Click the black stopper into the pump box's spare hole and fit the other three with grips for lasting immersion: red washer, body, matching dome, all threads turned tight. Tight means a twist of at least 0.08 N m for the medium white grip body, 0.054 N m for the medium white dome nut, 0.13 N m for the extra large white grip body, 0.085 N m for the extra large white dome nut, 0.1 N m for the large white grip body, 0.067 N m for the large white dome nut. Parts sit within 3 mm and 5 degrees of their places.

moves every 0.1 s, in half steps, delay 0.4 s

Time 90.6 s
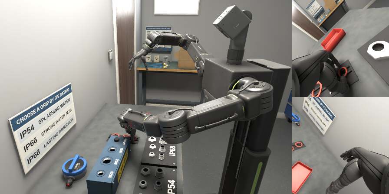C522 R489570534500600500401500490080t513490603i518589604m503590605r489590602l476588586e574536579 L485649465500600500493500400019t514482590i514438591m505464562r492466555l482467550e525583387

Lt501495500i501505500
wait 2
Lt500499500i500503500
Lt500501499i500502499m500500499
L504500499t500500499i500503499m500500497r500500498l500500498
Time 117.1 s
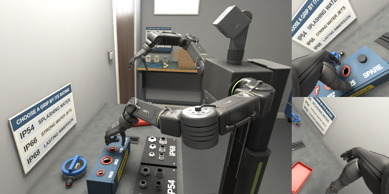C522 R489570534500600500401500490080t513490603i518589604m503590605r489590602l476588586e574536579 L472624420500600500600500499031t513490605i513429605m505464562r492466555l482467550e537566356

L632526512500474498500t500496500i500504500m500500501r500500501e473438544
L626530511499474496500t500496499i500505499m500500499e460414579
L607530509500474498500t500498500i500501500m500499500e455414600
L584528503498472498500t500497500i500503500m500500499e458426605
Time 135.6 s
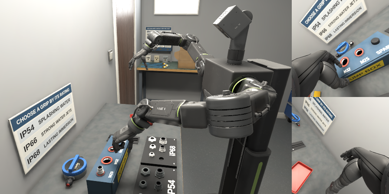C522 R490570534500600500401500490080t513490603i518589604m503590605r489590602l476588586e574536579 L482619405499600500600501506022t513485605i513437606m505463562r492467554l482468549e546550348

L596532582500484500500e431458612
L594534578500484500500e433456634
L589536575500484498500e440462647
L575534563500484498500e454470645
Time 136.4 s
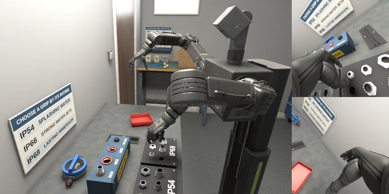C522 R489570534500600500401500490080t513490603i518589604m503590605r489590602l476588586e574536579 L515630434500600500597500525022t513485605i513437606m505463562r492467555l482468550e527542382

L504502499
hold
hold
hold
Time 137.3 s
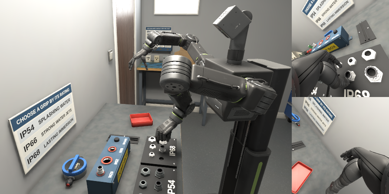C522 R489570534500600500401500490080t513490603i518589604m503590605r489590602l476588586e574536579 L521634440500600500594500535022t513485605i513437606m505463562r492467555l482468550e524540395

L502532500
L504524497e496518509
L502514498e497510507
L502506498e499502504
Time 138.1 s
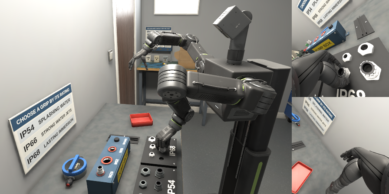C522 R489570534500600500401500490080t513490603i518589604m503590605r489590602l476588586e574536579 L521643440500600500594500535020t513483605i513438606m505463562r492467555l482468550e522548398

Lt499495500i499507500
Li500507499
Lt500495500i501508499
Lt500498500
Lt501495499i501506499
Lt501491497i501510497m500500498r500499498l500499499
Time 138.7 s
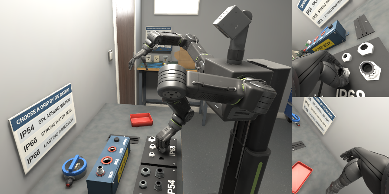C522 R489570534500600500401500490080t513490603i518589604m503590605r489590602l476588586e574536579 L521643440500600500594500535016t513481605i512442606m505463562r492467555l482468550e522548398

Lt501487496i501513496m500500497r500500497l501500498
L502496500i502512496
L502480498502498500500i502513496m500500497r500500498l501500498
L497462496502496500500r500500498l501500498
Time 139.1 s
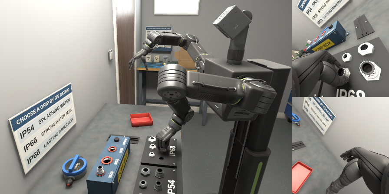C522 R489570534500600500401500490080t513490603i518589604m503590605r489590602l476588586e574536579 L521643440500600500594500535012t513479605i513445606m505463562r492467555l482468550e522548398

L482448491500494500500m500500497r500500498
L465440484500492500500r500500498l500500498
L436438475500492500500e526442453
L412440465500492502500m500500498r500500498l500500498e529446448
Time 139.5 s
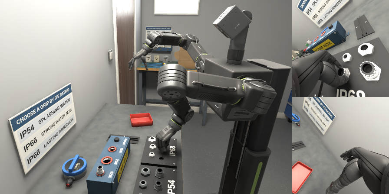C522 R489570534500600500401500490080t513490603i518589604m503590605r489590602l476588586e574536579 L521642440500600500593500536011t513478604i513446605m505463559r492467553l483468548e522547398

L397446460500492502500e527458448
L390452457500492502500e524472453
L388460456500492500500m500500498r499499499l500499499e517484462
L386466456500490500500e511494472
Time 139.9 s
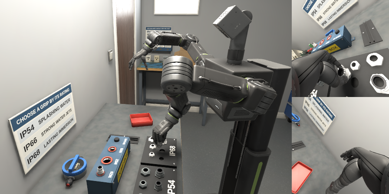C522 R490570534500600500401500490080t513490603i518589604m503590605r489590602l476588586e574536579 L515633437501600500592499540011t512478604i513446605m505463556r492467550l483467545e525539391

L384472454500490502500e505504481
L384476456500490502500m500499499r500499499l500499499e496524480
L392484457500492502500e490538481
L405492461500492502500
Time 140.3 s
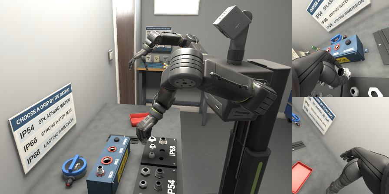C522 R489570534500600500401500490080t513490603i518589604m503590605r489590602l476588586e574536579 L493623430501600500589499545011t512478604i513446605m505463554r492466549l482467544e530533382

L431500470500492502500
L456506480500490502500
L478506490500490502500
L491506496500492502500
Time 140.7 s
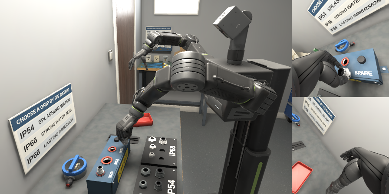C522 R489570534500600500401500490080t513490603i518589604m503590605r489590602l476588586e574536579 L473620422501600501587499550011t512478604i513446605m505462553r492465548l482466543e529537379

L498502498498494502500
hold
hold
hold
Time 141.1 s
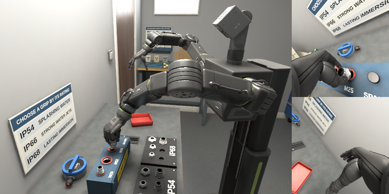C522 R489570534500600500401500490080t513490603i518589604m503590605r489590602l476588586e574536579 L465620419501600501584499554011t512478604i513446605m505462553r492465548l482466543e528540379

L502508500
L502516500
L502520500
L502518498
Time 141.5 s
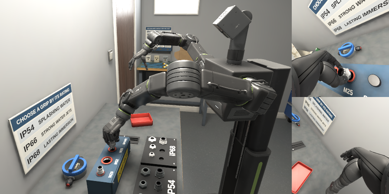C522 R489570534500600500401500490080t513490603i518589604m503590605r489590602l476588586e574536579 L464621419500600500583500556011t512478604i513446605m505462553r492465548l482466543e528541380

L502514498
L502512498500508500500
L504508499500546500500e511530449
L504504499502590500500e526538412
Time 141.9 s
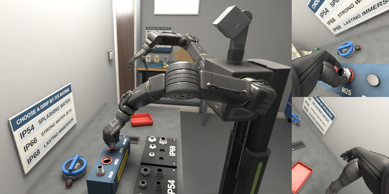C522 R489570534500600500401500490080t513490603i518589604m503590605r489590602l476588586e574536579 L464623419500600500583500556011t512478604i513446605m505462553r492465548l482466543e527543381

L504504497502622500500
L504502497500626502500e539530413
L502502498501592504500
L502502498
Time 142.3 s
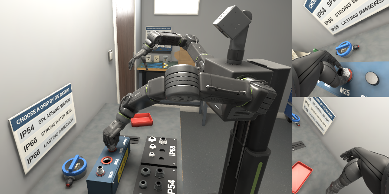C522 R490570534500600500401500490080t513490603i518589604m503590605r489590602l476588586e574536579 L464625419500600500590500543011t512477604i513446605m505462553r492465548l482466543e528546374

hold
hold
hold
L504502497500504498500t500491498i501510497r500499500l500499500
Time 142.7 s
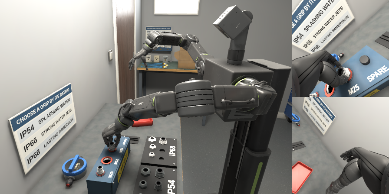C522 R490570534500600500401500490080t513490603i518589604m503590605r489590602l476588586e574536579 L464625419500600500599500484011t513478604i513446605m505462553r492465548l482466543e533549364

L504502497500506498500t500497499i500503499l500499500
L504504497500506498500t500501500i500499500r500501500l500501500
L506504499500506500500t500501500i500499500r500501500l500501500
L516508497t500502500i500498500
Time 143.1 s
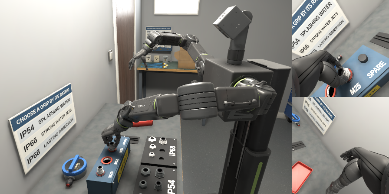C522 R490570534500600500401500490080t513490603i518589604m503590605r489590602l476588586e574536579 L464625419499600500597501477011t513478604i513446605m505462553r492465548l482466543e534550363

L526510499t500503500i500498500
L534510506t500506500i501494500m500500501r500500501l500500501
L537510513t499507500i501494499m500501505r500500503
L541508513t499504500m500502506l501501504
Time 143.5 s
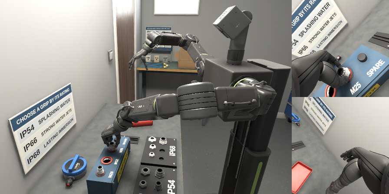C522 R489570534500600500401500490080t513490603i518589604m503590605r489590602l476588586e574536579 L464625419500600500596500474013t514479604i512444605m505462553r492466548l482466543e534550362

L543508502m500501506r500501505
L538506487i502505500m500500505l501502503
L533506469t500501501i501509501r500500504l500500504
L518506456i500514501l500500503
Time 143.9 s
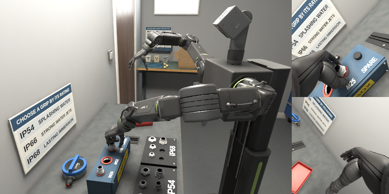C522 R490570534500600500401500490080t513490603i518589604m503590605r489590602l476588586e574536579 L468626420499600500596501473024t513484604i512432605m505463554r492466549l481466544e535550360

L500506447i498516500m500500501r500500502
L476506449i496514499m500500501
L457504465
L452502495i498498500e477498529
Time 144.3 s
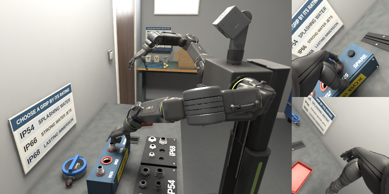C522 R489570534500600500401500490080t513490603i518589604m503590605r489590602l476588586e574536579 L474626420499600500596501472030t513486604i516424605m505464561r492467553l482468548e538551357

L462500523i498495501e472498536
L483496538500500500500i499493501e476496533
L502496542i499493501
L517496539i501496500
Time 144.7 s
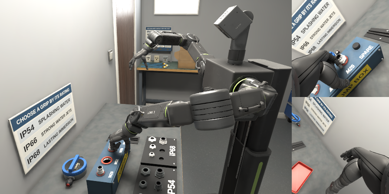C522 R490569533500600500401500490080t513490603i518589604m503590605r489590602l476588586e574536579 L472627412499600500596501472021t513487605i514443605m505464562r492467555l482467550e540551354

L528498531
L538498517i502505500
L543498504i502507500
L540500484i501509499
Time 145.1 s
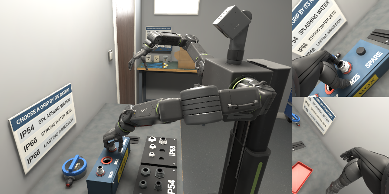C522 R489570534500600500401500490080t513490603i518589604m503590605r489590602l476588586e574536579 L467627418500600500596500473027t513487605i511431606m505464562r492467555l482467550e535551360

L533500468i500510499
L514500455i499508499
L497500450i499505499e517496481
L474500458i498501500
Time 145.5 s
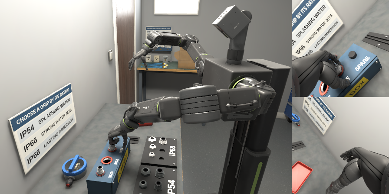C522 R489570534500600500401500490080t513490603i518589604m503590605r489590602l476588586e575536579 L473627422500600500596500472028t513487605i514429606m505464562r492467555l482467550e536551358

L458500473i498496500
L455500498i498493501e484518515
L463500521i498492501
L482500534i499494501
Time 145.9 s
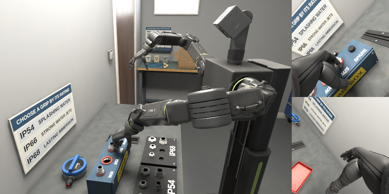C522 R490570534500600500401500490080t513490603i518589604m503590605r489590602l476588586e574536579 L475627416500600500596500472022t513487605i515442604m505464562r492467555l482467550e539551355

L501498540i500494501
L517498539i501497501
L528500531i502501500
L536500518i502504500
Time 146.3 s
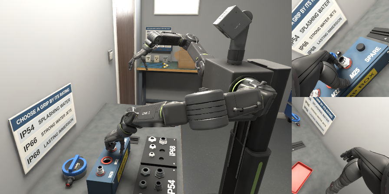C522 R489570534500600500401500490080t513490603i518589604m503590605r489590602l476588586e574536579 L467627414500600500596500473023t513487605i512438605m505464562r492467555l482467550e537553358

L541500503i502506500
L540500484i501508500
L533502468i501509500
L516502454i499509499
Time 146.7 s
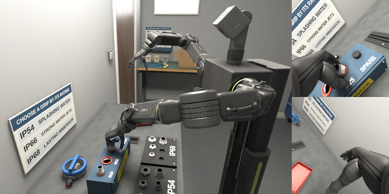C522 R489570534500600500401500490080t513490603i518589604m503590605r489590602l476588586e574536579 L469627421500600500596500473028t513487605i512429605m505464562r492467555l482467550e535553359

L496500448i499506499e517496481
L473500454i499502500e505494495
L458500469i498498500e490496512
L453500499i498497500e478498526
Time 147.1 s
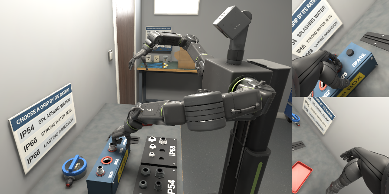C522 R490570534500600500401500490080t513490603i518589604m503590605r489590602l476588586e575536579 L475627420500600500596500472025t513487605i515434606m505464562r492467555l482467550e538554356

L462498523i499496500
L483498538i500496500
L502498542
L519498539i501498501
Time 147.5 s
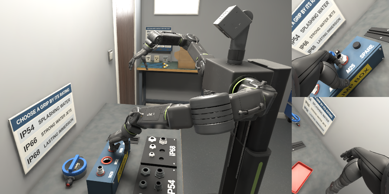C522 R489570533500600500401500490080t513490603i518589604m503590605r489590602l476588586e574536579 L471627412500600501596500472023t513487605i513440605m505464562r492467555l482467550e539553355

L528498531
L538500517
L542502506i502506500
L541502503i501508500
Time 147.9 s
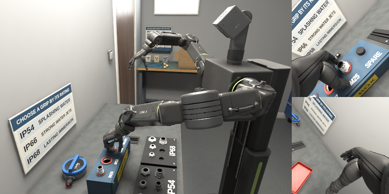C522 R489570534500600500401500490080t513490603i518589604m503590605r489590602l476588586e574536579 L467627417500600500596500473026t513487605i511433605m505464562r492467555l482467550e536553359

L532502506i501509500e502494500
L495500515i500507499e487496519
L459496520500498500500i499501500e474498537
L440492497500484500500i499498500e478500533
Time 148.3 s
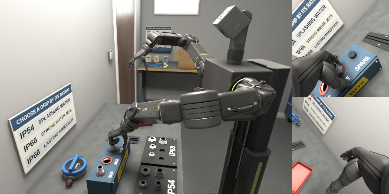C522 R489570534500600500401500490080t513490603i518589604m503590605r489590602l476588586e574536579 L472627422500600500596500472028t513487605i513429606m505464562r492467555l482467550e536553358

L446490469500472500500i499497500
L467490463500474500500
hold
L498496490
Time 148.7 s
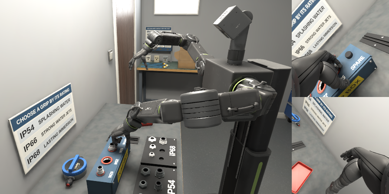C522 R490570534500600500401500490080t513490603i518589604m503590605r489590602l476588586e574536579 L472627424500600500596500473023t513487605i513438605m505464562r492467555l482467550e535553360

hold
hold
hold
hold
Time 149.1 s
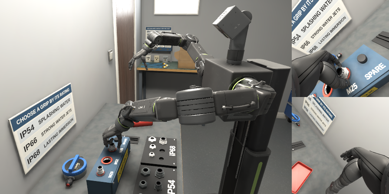C522 R489570534500600500401500490080t513490603i518589604m503590605r489590602l476588586e574536579 L465626419501600501599499486025t513487605i513435605m505464562r492467555l482467550e533553362

Lt500494500i500505500
hold
Lt500494500i500505500
Lt500494500i500505500
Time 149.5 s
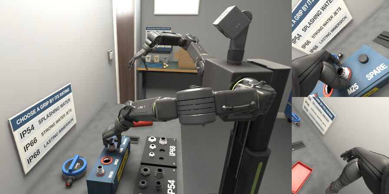C522 R489570534500600500401500490080t513490603i518589604m503590605r489590602l476588586e574536579 L465626419500600500599500486025t513487605i513435605m505464562r492467555l482467550e533553362

Lt500495500i500505500
Lt500494500i500505500
Lt500495500i500505500
Lt500496499i500504499
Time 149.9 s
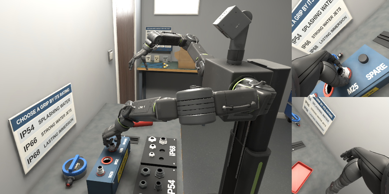C522 R489570534500600500401500490080t513490603i518589604m503590605r489590602l476588586e574536579 L465626419500600500599500486016t513481605i513440605m505464562r492467555l482467550e533553362

Lt501490497i502511497m500500498r500499498l500500499
Lt501483494i503517494m500500497r500500497l500500498
L502498500500514502500t501482494i503518494l501500498
L502498500500538502500t501481494i502518494m500500497r500500498l501500498
L504498499500560500500m500500497r500500498l501499498
L504498497500572500500i503518494r500500498
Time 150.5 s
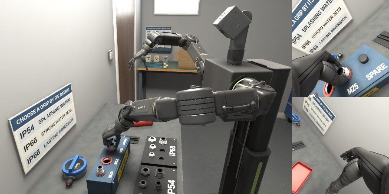C522 R489570534500600500401500490080t513490603i518589604m503590605r489590602l476588586e574536579 L465626419500600500599500486010t513477605i513444605m505463561r492466554l482467549e533553362

L502498498500576500500m500500497r500500498l500500498
L502498500502576502500
L502498500502576502500t498482494m500500497r500500498l500500498
L504498501502578502500
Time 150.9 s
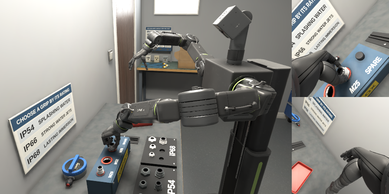C522 R489570534500600500401500490080t513490603i518589604m503590605r489590602l476588586e574536579 L465626419501600500593499463009t514475605i512444605m505463558r492466552l483467547e534553361

L504498501502566502500
Lt494482494i503519494m500499499r499499499l500499499
L502498500500518502500
hold
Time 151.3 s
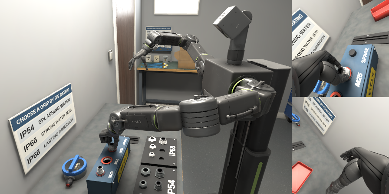C522 R489570534500600500401500490080t513490603i518589604m503590605r489590602l476588586e574536579 L464626419501600500567500426009t517475605i512444605m506463555r492466550l482467545e535558358

hold
Lt492483493m500500499r500499499l500499499
L502498498500498500500t496491497i502510497
L502498498500494500500t500500501i500501500m500500501r500501500l500501500
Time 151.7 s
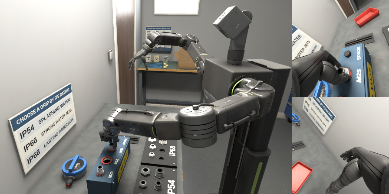C522 R490570534500600500401500490080t513490603i518589604m503590605r489590602l476588586e574536579 L465626419500600501548501413009t518475605i512445605m506462553r491466548l482466544e535565359

L502492498500494500500t500501500i500499500m500500501r500501501l500501501
L502480498498494500500t499501500i500498500e500482500
L504476499500494500500t499502500i500498500e498478502
L504480499500494500500t499502500i500498500
L513488506500492500500t498508500i500492500m500501503r500500502l500500501
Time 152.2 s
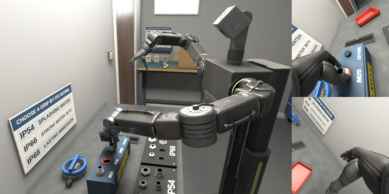C522 R489570534500600500401500490080t513490603i518589604m503590605r489590602l476588586e574536579 L465626419500600501550501414010t519477605i512444606m506463553r492466548l482466543e535565359

L529492515500492500500t496510500i500490500m500501506r500501502
L554496531500490500500i500492500m500501506r500500505l501501505
L582502548500490500500t496505500m500500505l501501504
L603506560500492500500m500500503r500500502l500500503e509452496
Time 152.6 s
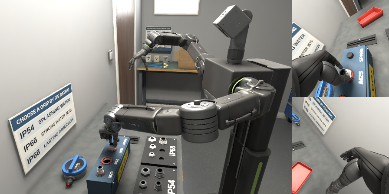C522 R490570534500600500401500490080t513490603i518589604m503590605r489590602l476588586e574536579 L465623419500600500554500416014t518479605i512442606m506463554r492466549l482466544e535561358

L614510566500492500500m500500502r500500502l500500501
L617514570502492498500r500500502l500500501
L617518570502490498500m500500501
L617520570502490498500
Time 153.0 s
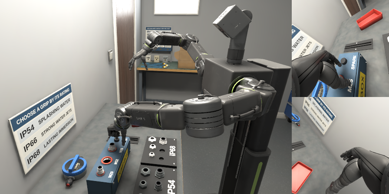C522 R489570534500600500401500490080t513490603i518589604m503590605r489590602l476588586e574536579 L475623426499600500559500419027t514488605i512433606m506464560r492466553l482467548e537557356

L617522570502490498500l500500501
L612522569502492500500
L608524566502490500500
L596526559500490500500
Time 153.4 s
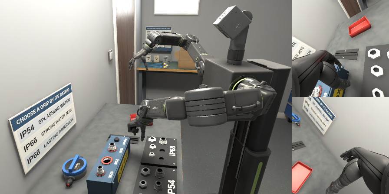C522 R489570534500600500401500490080t513490603i518589604m503590605r489590602l476588586e574536579 L495626438500600500563500422028t513488605i512433606m506464562r492466555l482467549e538551357

L580526548500490500500e472550544
L557522534502492500500e480542536
L534516518502492500500e488528525
L516510507502492500500
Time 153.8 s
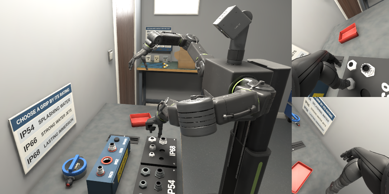C522 R489570534500600500401500490080t513490603i518589604m503590605r489590602l476588586e574536579 L516630451500600500568500426028t513489605i512433606m506464562r492466555l482467550e533562362

hold
hold
hold
hold
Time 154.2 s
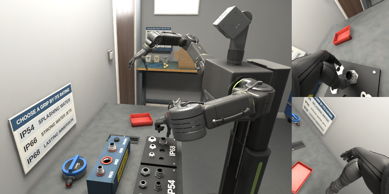C522 R489570534500600500401500490080t513490603i518589604m503590605r489590602l476588586e574536579 L523634456500600500571500429028t513489605i512433606m506464562r492466555l482467550e530567367

L504498497
L504506497t500497499i501503499
L501520496498500500500t500491499i501509499m500500499r500500499l501500499
L501534496t500496499i501504499m499500500r500499500l501500500
L502538498t500501500i500499500r500500501
L502536498m500500501r500500501
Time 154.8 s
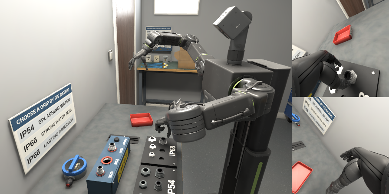C522 R489570534500600500401500490080t513490603i518589604m503590605r489590602l476588586e574536579 L523634456500600501572500431028t513489605i512433606m506464562r492466555l482467550e530568367

L502528498
L502520498
hold
hold
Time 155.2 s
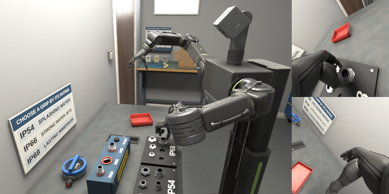C522 R489570534500600500401500490080t513490603i518589604m503590605r489590602l476588586e574536579 L523639456500600500572500431020t513484604i513438605m505464562r492466555l482467550e530572368

hold
hold
Lt500494500i500504500
hold
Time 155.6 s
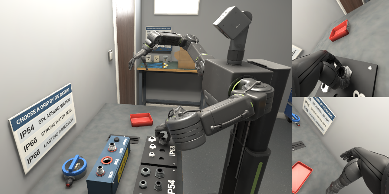C522 R489570534500600500401500490080t513490603i518589604m503590605r489590602l476588586e574536579 L523643456500600500572500431024t513486604i513435605m505464563r492466556l482467550e530575368

hold
Lt500495500i500503500
Li500503500
Lt499500500i500499500
Lt500496499i500504500m500500499r500500499
Lt501491498i501509499m500500497r500500497l500500498
